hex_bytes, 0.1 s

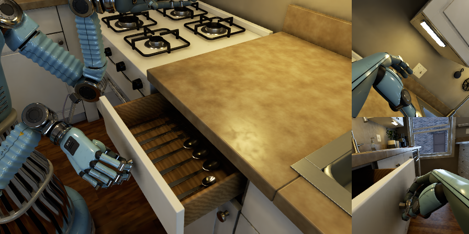R -136 522 449, 66 69 30, 52 -13 -84, 18, tips 16 72 128, 25 106 127, 6 108 127, -11 103 123, -27 106 106. L -4 177 697, 65 9 -75, -76 13 -64, 108, tips 16 -23 126, 25 -155 127, 7 -155 127, -11 -156 122, -28 -156 103. Camera 565, 0 63 78, 100 0 0

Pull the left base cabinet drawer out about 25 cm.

7767FE7718018007FFF7B8008008008008008008008008008008008008008008007FF7FE7FD802800800000800800800800800800800800800800800800800800800
